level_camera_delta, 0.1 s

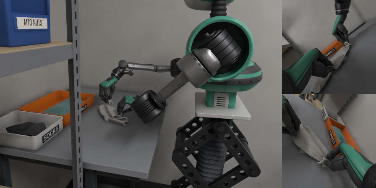R -172 424 1242, -5 100 -4, -74 -7 -67, 0, tips 16 38 125, 22 52 126, 5 54 125, -13 47 122, -27 49 109. L -79 437 1106, -59 80 12, 78 61 -17, 0, tips 15 -39 124, 21 -50 126, 2 -49 125, -13 -47 122, -28 -49 109. Base. Camera 470, 2 29 96, 100 -5 0

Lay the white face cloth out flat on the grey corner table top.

R500500500500500500499t505537480i496475488m500491496r500501500 L498479500498503490500t505465481i498522489m503509495r500499500 B500500500
